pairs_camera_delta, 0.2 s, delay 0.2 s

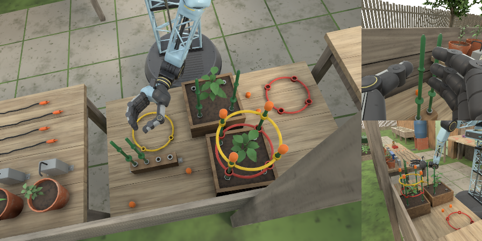R -151 15 914, -42 85 -33, -90 -34 26, 29, tips 0 -27 176, 30 25 178, 0 25 178, -30 25 178. Base. Camera 1158, -11 -42 -90

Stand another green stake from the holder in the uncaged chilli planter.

position x=-19 y=+36 z=-15 rotation rx=+0.0 ry=+0.2 rz=+0.5 grip=+1 thumb thumb_x=+0 thumb_y=+0 thumb_z=+0 index index_x=+0 index_y=+0 index_z=+0 middle middle_x=+0 middle_y=+0 middle_z=+0 ring ring_x=+0 ring_y=+0 ring_z=+0 | base forward=+0 left=+0 turn_left=+0.0
